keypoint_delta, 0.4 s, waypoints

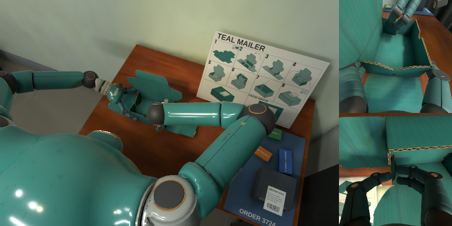R -13 839 461, 15 83 54, -95 -4 31, 8, tips 0 -16 130, 12 10 131, -12 9 130. L -141 861 488, 86 42 -30, -33 -1 -94, 109, tips 0 63 147, 12 -62 147, -12 -63 148. Base. Camera 1644, -1 89 46, 100 1 0

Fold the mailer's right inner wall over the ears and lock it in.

R544469498485533450417512472t500484501i500520499m500521501 L500500500504501514494500485t500479503i500517502m500521502
